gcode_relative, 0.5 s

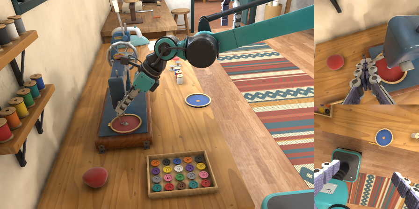R 488 -258 347, 0 0 -100, 0 -100 0, 116. L 889 -86 171, 64 -5 -77, -8 -100 0, 0. Camera 784 621 611, -2 -85 -53, -100 6 -7

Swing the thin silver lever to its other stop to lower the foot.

T1 G91 G1 X-0.1 Y0.0 Z0.0
T2 G91 G1 X-50.7 Y11.1 Z20.4 A-0.1 B0.0 C-0.1 S40.0
